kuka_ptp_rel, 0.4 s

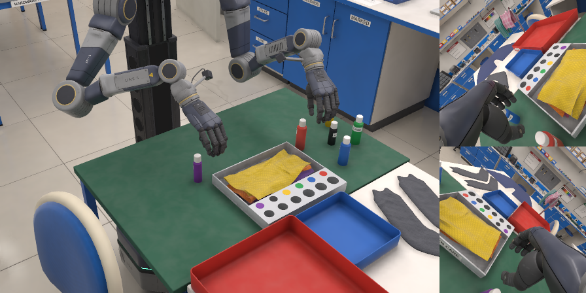R joints 61 46 -96 117 16 -71 45, 472 -137 146, 14 3 -99, 98 15 15, 46, tips 14 17 124, 21 77 126, 4 78 125, -13 77 122, -28 80 109. L joints 11 19 1 103 21 -81 -26, 528 214 152, 14 -5 -99, -94 31 -15, 46, tips 15 -16 125, 21 -77 126, 4 -77 125, -13 -77 122, -28 -79 109. Torso joints 635. Base. Camera 1423 -799 958, -66 48 -57, 58 81 0

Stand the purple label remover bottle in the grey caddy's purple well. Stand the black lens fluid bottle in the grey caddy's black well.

R: PTP_REL {A1 8.22, A2 -0.69, A3 -6.15, A4 5.16, A5 -0.93, A6 -0.36, A7 -0.90}
R: GRIP(45.9)
L: PTP_REL {A1 7.31, A2 3.36, A3 3.41, A4 -4.78, A5 6.74, A6 -5.63, A7 -12.54}
L: GRIP(45.7)
